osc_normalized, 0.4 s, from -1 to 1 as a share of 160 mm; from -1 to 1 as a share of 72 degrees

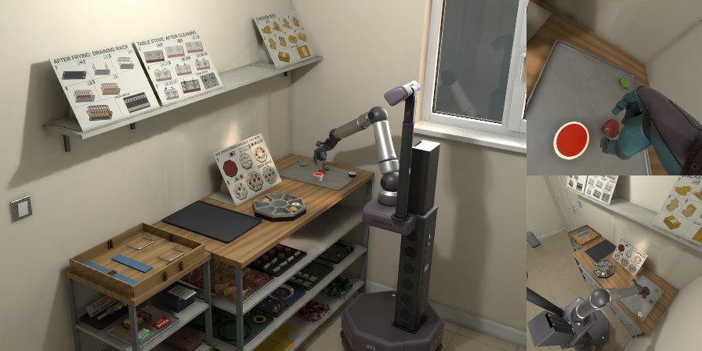R 613 -228 75, 0 0 -100, 94 -35 -1, 29, tips 15 16 124, 15 77 125, 6 44 74, -10 40 66, -21 39 59. Base. Camera -1119 2803 1406, 53 -76 -37, -82 -57 0

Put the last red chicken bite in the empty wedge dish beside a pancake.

[0.022, -0.097, -0.101, 0.000, 0.000, 0.000, 0.40, 0.000, 0.000, 0.000, 0.000, 0.000, 0.000, 0.000, 0.000, 0.000, 0.000, 0.000, 0.000, 0.000, 0.000, 0.000, 0.000, 0.000, 0.000]
